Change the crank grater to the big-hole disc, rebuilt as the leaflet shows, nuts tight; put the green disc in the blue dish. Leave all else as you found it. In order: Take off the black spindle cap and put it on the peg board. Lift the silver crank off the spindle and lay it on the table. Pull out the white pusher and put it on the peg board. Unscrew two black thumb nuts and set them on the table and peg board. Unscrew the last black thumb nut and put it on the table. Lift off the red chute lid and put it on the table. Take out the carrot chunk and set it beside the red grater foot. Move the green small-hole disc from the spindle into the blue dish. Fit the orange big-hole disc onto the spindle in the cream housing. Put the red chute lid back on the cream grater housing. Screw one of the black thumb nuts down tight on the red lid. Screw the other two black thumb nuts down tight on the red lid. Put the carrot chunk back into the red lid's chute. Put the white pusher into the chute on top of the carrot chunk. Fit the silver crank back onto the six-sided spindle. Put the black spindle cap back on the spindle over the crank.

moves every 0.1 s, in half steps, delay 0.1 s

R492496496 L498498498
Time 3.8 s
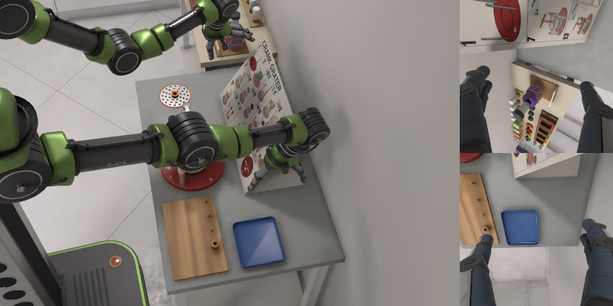C555 R540843464500600500597500525126t500425646i512574647m488574647e483756434 L510843596540588527412545482126t500575645i512426647m488426647e430792538

R492490496 L498492498
R492478496e500482500 L498478498e504478502
R492458496e500468498 L498460498e504462502
R492440496e498454498 L498442498e504446502
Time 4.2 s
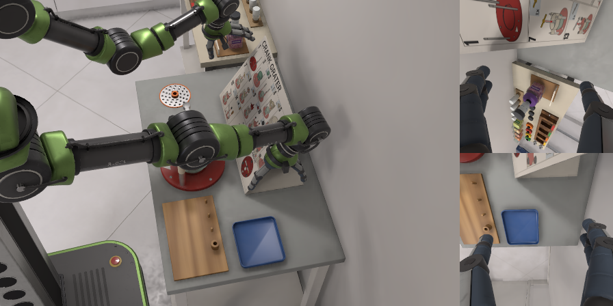C555 R540841464500600500597500525126t500425646i512574647m488574647e483754434 L510840596540588527412545482126t500575645i512426647m488426647e430790538

R490432493e500444500 L496434498e504440502
R488432493e502438500 L496432496e506436502
R490434493e502436500 L496436498e506436502
R490444493e500442500 L498446498e506436502
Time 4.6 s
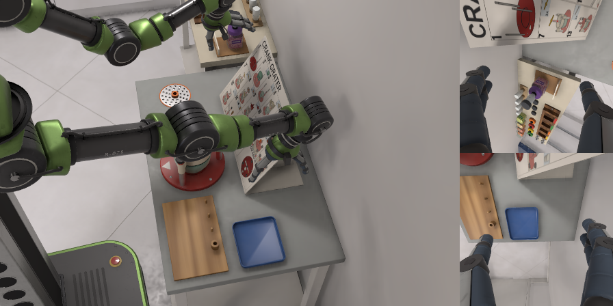C555 R540830464499600500597501525126t500425646i512574647m488574647e483745434 L510829596540588527412545482126t500575645i512426647m488426647e430780538

R492460494e500450500 L498462498e504448502
hold
R492490496
R492494496
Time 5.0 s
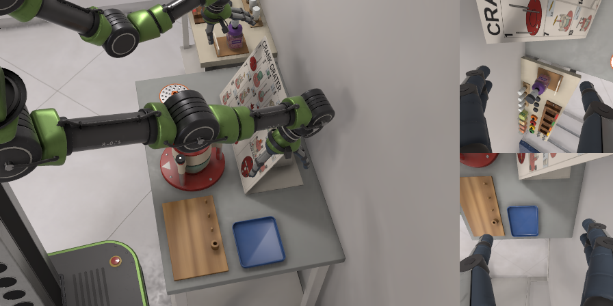C555 R540826464500600500597500525126t500425646i512574647m488574647e483739434 L510825596539588527412545482126t500575645i512426647m488426647e430774538

hold
hold
hold
R506502494504490492500e490520495 L493492486502512498500
R518512493507478484500 L486486471502526496500
